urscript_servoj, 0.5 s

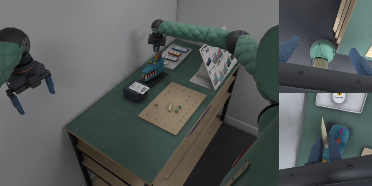R joints 70 60 -73 56 68 -70 -116, 907 -819 194, 22 -23 -95, -90 -43 -10, 13. L joints 101 38 -88 100 100 -97 63, 784 115 498, 0 0 -100, 0 -100 0, 110. Torso joints 768. Base. Camera 153 374 1007, 46 -60 -65, -81 -58 -4
servoj([1.2132, 1.0415, -1.2710, 0.9831, 1.1942, -1.2184, -2.0232]) # right
rq_move(225) # right
servoj([1.7608, 0.6567, -1.5297, 1.7434, 1.7402, -1.6949, 1.1006]) # left
rq_move(0) # left
set_torso([0.768])
set_base([0.000, 0.000, 0.0000])

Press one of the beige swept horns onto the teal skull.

servoj([1.2053, 1.0377, -1.2698, 0.9766, 1.1935, -1.2089, -2.0241]) # right
rq_move(255) # right
